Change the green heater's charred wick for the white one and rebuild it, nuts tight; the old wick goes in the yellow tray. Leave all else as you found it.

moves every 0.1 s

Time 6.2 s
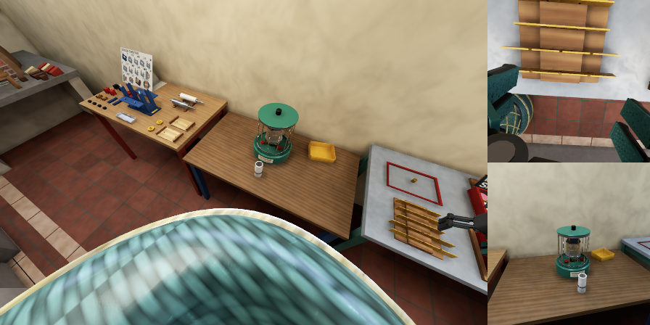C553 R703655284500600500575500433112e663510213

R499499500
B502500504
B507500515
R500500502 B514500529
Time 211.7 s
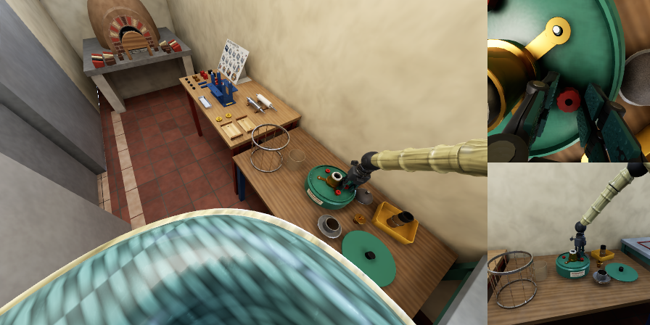C553 R651697361500600500593500464030e642548285

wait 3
R500500500500500500492
hold
hold
R499491500
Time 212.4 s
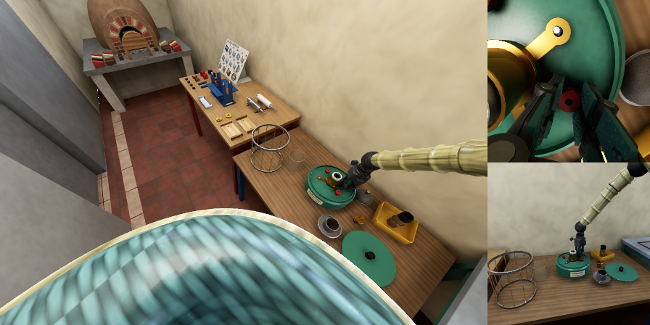C553 R651697361500600500593500464023e642548285

R500482500500498500500e503488494
R501478503500485500500e506490491
R502481506500471500500e510498488
R504490508500460500500e513508487
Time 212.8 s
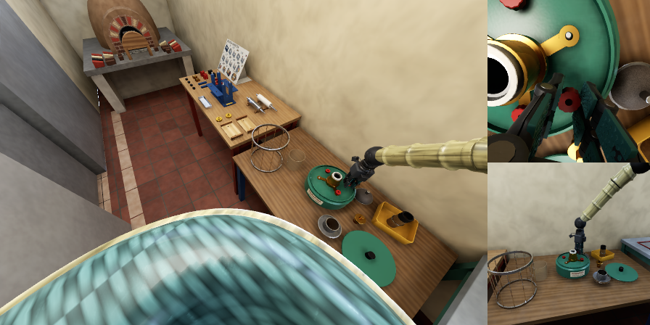C553 R651689363500600500599500487023e645544282

R504497509500452500500e513516489
R504499509500450500500e512518490
R503499510500449500500e510519492
R502499510501449500500e508517494
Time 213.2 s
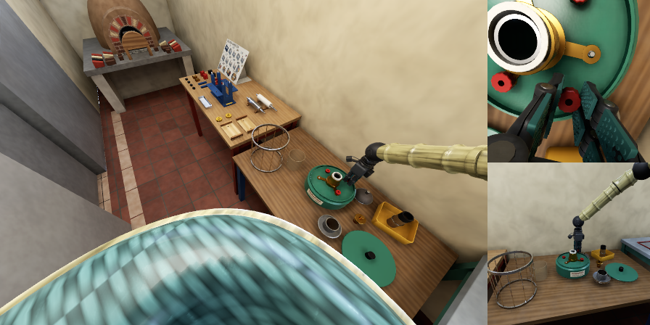C553 R653688367500600499582500558023e650551277

R500499510501449500500e507517495
R500498511501449500500
R499499511500449500500
R498499510500449500500e502514499
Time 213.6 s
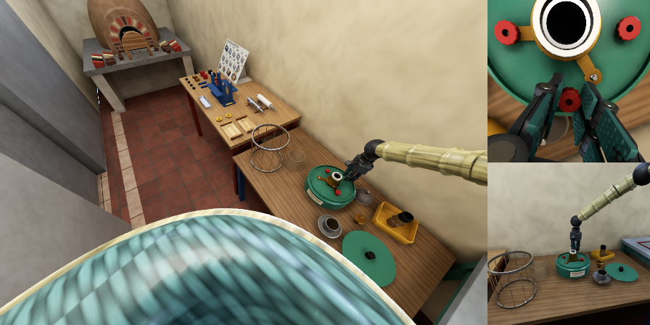C553 R653688371500600500517500599023e652558276

R497499510501448500500e503513497
R495499509501448500500e502513499
R493499508500449500500e500510500
R492499507500451500500e500509500
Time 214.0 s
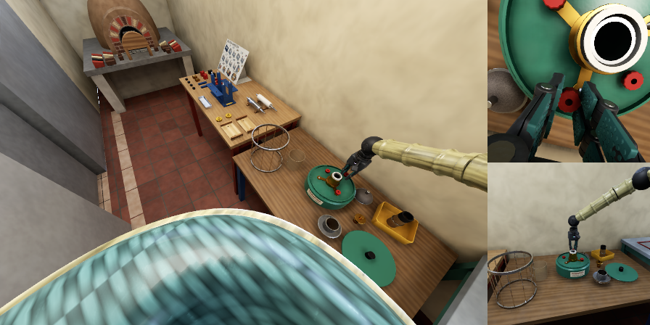C553 R651688375500600500442500581023e652564276

R492498507501453500500e501510500
R493500505500461500500
R496499504500473500500
R498499502500485500500
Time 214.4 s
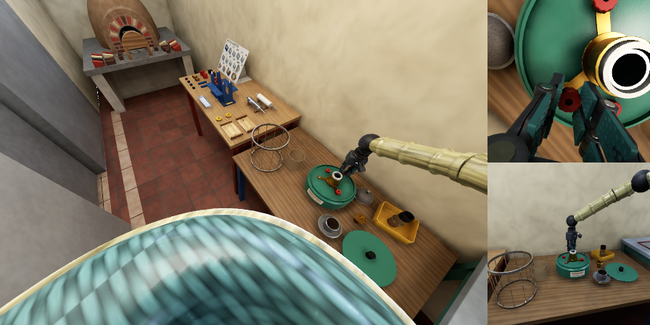C553 R649686378500600500407500536023e652566276

hold
R499500500
hold
R500501500
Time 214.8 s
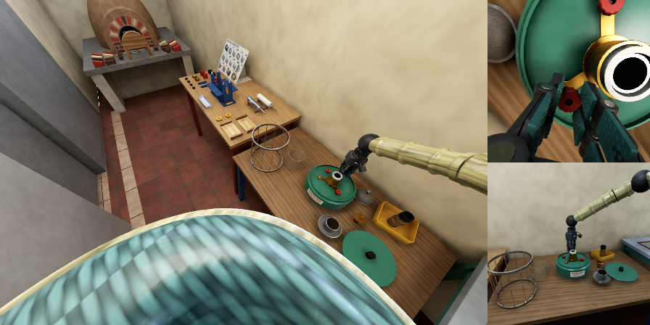C553 R648686378500600500405500532023e652566276

R501505502
R501511504
R501513505
R502511504
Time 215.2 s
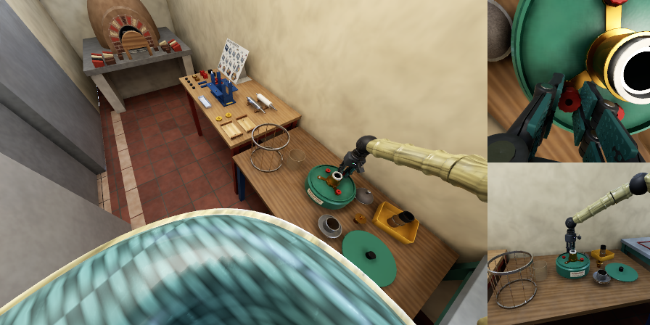C553 R649691379500600500405500532023e651569278

R501509501
R500508500
R500506500
R500505501
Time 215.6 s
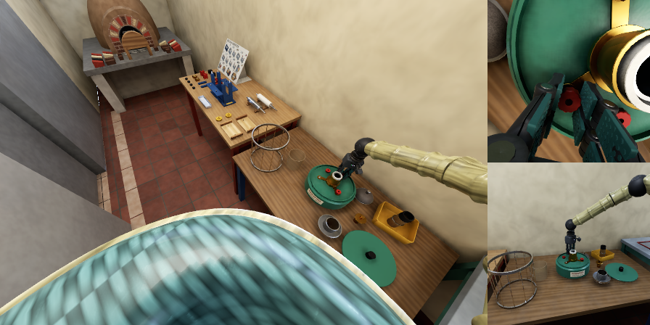C553 R649694380500600500405500532023e650572279

R500503500
hold
hold
R500501500500522500500
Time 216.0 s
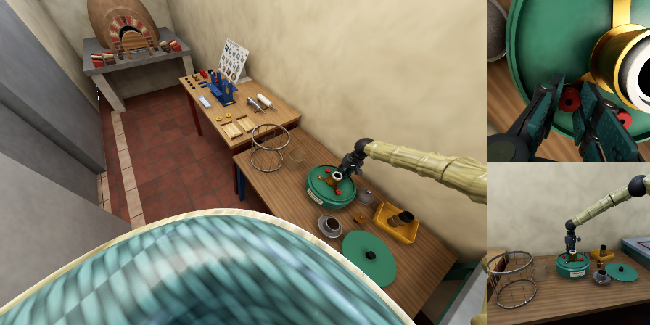C553 R649695380500600500407500537023e650572279

R500501500500544500500
R499501500500551500500
R499501500500552500500
R499501500500552500500e495492506
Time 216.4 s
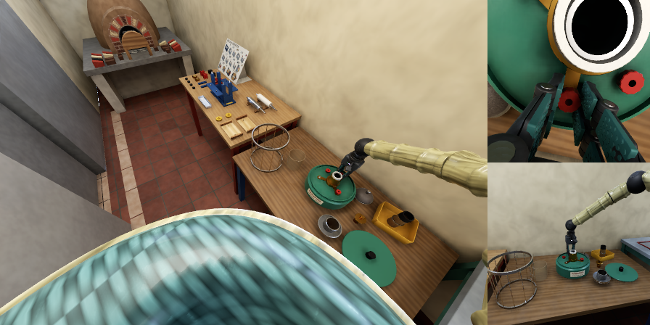C553 R650695380500600500459500591023e647568282

R500502500500553500500
R500502500500551500500
R499502500500552500500e493492508
R499502500500553500500
